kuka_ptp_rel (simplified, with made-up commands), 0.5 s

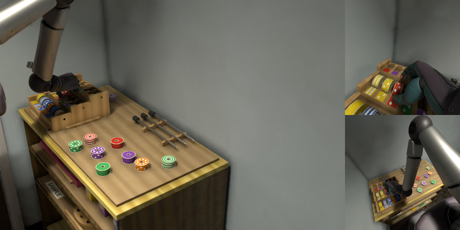R joints 0 69 22 122 -12 -67 11, 470 247 106, 25 56 -79, 94 6 34, 43, tips 15 7 125, 15 86 126, 7 43 69, -10 40 61, -22 40 55. Torso joints 721. Base. Camera -114 -1224 784, 54 70 -46, 79 -61 0

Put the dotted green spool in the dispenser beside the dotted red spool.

PTP_REL {A1 -1.23, A2 -12.68, A3 -1.42, A4 5.43, A5 -2.35, A6 3.99, A7 -5.90}
GRIP(43.0)
SET_thumb({thumb_x -0.1, thumb_y 1.0, thumb_z -0.9})
SET_middle({middle_x 0.0, middle_y -0.2, middle_z 2.2})
SET_ring({ring_x 0.1, ring_y 0.0, ring_z 3.0})
SET_little({little_x -0.5, little_y -0.1, little_z 2.5})
